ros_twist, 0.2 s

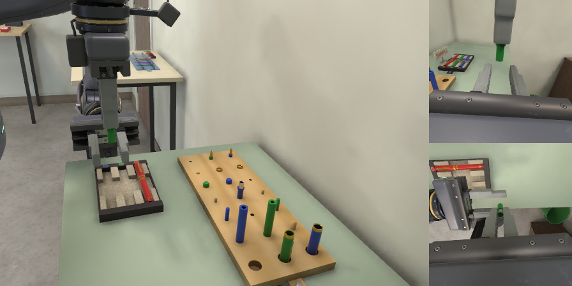R 373 -195 197, 0 0 -100, 5 -100 0, 9. L 370 -196 136, 0 -100 0, -100 0 0, 30. Base. Camera 347 -657 374, 35 83 -43, 93 -36 6

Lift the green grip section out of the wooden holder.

right_twist: {linear: {x: -0.007, y: 0.001, z: -0.087}, angular: {x: 0.00, y: -0.01, z: -0.15}}
right_gripper: {position: 0.000}
left_twist: {linear: {x: 0.000, y: 0.000, z: 0.000}, angular: {x: 0.00, y: 0.00, z: 0.00}}
left_gripper: {position: 0.030}
cmd_vel: {linear: {x: 0.000, y: 0.000}, angular: {z: 0.00}}
